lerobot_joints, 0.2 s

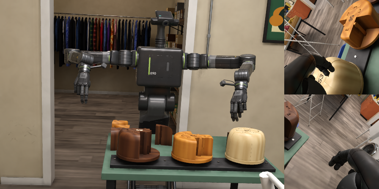R joints 100 89 -98 116 73 -59 32, 418 -418 263, 0 0 -100, 100 0 0, 70, tips 15 4 125, 24 89 126, 7 89 125, -9 40 66, -22 39 60. L joints 102 71 -111 101 83 -42 -5, 505 362 220, 11 17 -98, -82 57 1, 68, tips 15 -5 124, 24 -88 126, 6 -88 125, -10 -40 66, -21 -39 60. Torso joints 387. Base. Camera 2022 -219 623, -98 6 -20, 5 100 5
{"right_j1.pos": 99.7, "right_j2.pos": 89.2, "right_j3.pos": -97.6, "right_j4.pos": 115.8, "right_j5.pos": 72.6, "right_j6.pos": -59.4, "right_j7.pos": 31.7, "right_grip.pos": 73, "right_thumb_x.pos": 14.8, "right_thumb_y.pos": 4.2, "right_thumb_z.pos": 124.6, "right_index_x.pos": 24.1, "right_index_y.pos": 89.1, "right_index_z.pos": 125.6, "right_middle_x.pos": 6.8, "right_middle_y.pos": 88.7, "right_middle_z.pos": 125.1, "right_ring_x.pos": -9.5, "right_ring_y.pos": 40.2, "right_ring_z.pos": 66.0, "right_little_x.pos": -21.7, "right_little_y.pos": 38.9, "right_little_z.pos": 59.8, "left_j1.pos": 102.3, "left_j2.pos": 70.6, "left_j3.pos": -111.2, "left_j4.pos": 100.5, "left_j5.pos": 83.2, "left_j6.pos": -42.2, "left_j7.pos": -5.1, "left_grip.pos": 71, "left_thumb_x.pos": 14.7, "left_thumb_y.pos": -5.4, "left_thumb_z.pos": 124.5, "left_index_x.pos": 24.0, "left_index_y.pos": -88.2, "left_index_z.pos": 125.5, "left_middle_x.pos": 6.3, "left_middle_y.pos": -88.3, "left_middle_z.pos": 125.3, "left_ring_x.pos": -9.5, "left_ring_y.pos": -40.2, "left_ring_z.pos": 65.7, "left_little_x.pos": -20.9, "left_little_y.pos": -38.7, "left_little_z.pos": 59.9, "t1.pos": 386.8, "forward.pos": 0.0, "left.pos": 0.0, "turn_left.pos": 0.0}

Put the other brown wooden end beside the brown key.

{"right_j1.pos": 99.7, "right_j2.pos": 89.1, "right_j3.pos": -97.6, "right_j4.pos": 115.8, "right_j5.pos": 72.6, "right_j6.pos": -59.4, "right_j7.pos": 31.7, "right_grip.pos": 73, "right_thumb_x.pos": 14.8, "right_thumb_y.pos": 4.5, "right_thumb_z.pos": 124.6, "right_index_x.pos": 24.1, "right_index_y.pos": 88.9, "right_index_z.pos": 125.7, "right_middle_x.pos": 6.8, "right_middle_y.pos": 88.7, "right_middle_z.pos": 125.1, "right_ring_x.pos": -9.6, "right_ring_y.pos": 39.5, "right_ring_z.pos": 65.4, "right_little_x.pos": -21.5, "right_little_y.pos": 38.9, "right_little_z.pos": 59.9, "left_j1.pos": 100.4, "left_j2.pos": 72.3, "left_j3.pos": -109.0, "left_j4.pos": 97.4, "left_j5.pos": 98.7, "left_j6.pos": -43.3, "left_j7.pos": -26.8, "left_grip.pos": 71, "left_thumb_x.pos": 14.8, "left_thumb_y.pos": -5.1, "left_thumb_z.pos": 124.5, "left_index_x.pos": 24.0, "left_index_y.pos": -88.4, "left_index_z.pos": 125.5, "left_middle_x.pos": 6.2, "left_middle_y.pos": -88.5, "left_middle_z.pos": 125.3, "left_ring_x.pos": -9.6, "left_ring_y.pos": -40.3, "left_ring_z.pos": 65.8, "left_little_x.pos": -20.7, "left_little_y.pos": -38.7, "left_little_z.pos": 59.9, "t1.pos": 386.8, "forward.pos": 0.1, "left.pos": -0.1, "turn_left.pos": 0.0}
